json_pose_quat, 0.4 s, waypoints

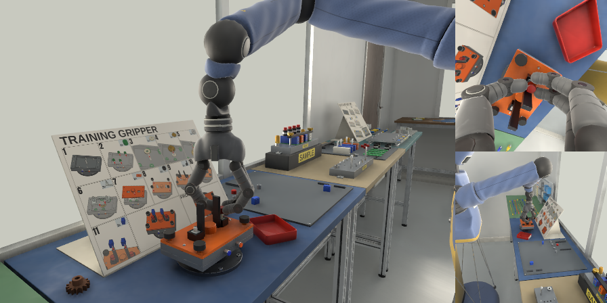R 586 134 84, -4 1 -100, -89 -45 3, 8, tips 0 -18 158, 15 9 160, -15 16 160. Base. Camera 185 647 342, 59 -79 -19, -80 -60 -1
{"arm": {"position": [0.586, 0.134, 0.084], "rotation": [0.004, 0.850, -0.526, -0.018], "gripper": 0.008, "thumb": [0.000, -0.018, 0.158], "index": [0.015, 0.009, 0.160], "middle": [-0.015, 0.016, 0.160]}, "base": [0.000, 0.000, 0.000]}

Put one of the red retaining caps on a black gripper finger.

{"arm": {"position": [0.585, 0.135, 0.075], "rotation": [0.003, 0.850, -0.526, -0.019], "gripper": 0.005, "thumb": [0.000, -0.016, 0.158], "middle": [-0.015, 0.014, 0.159]}}
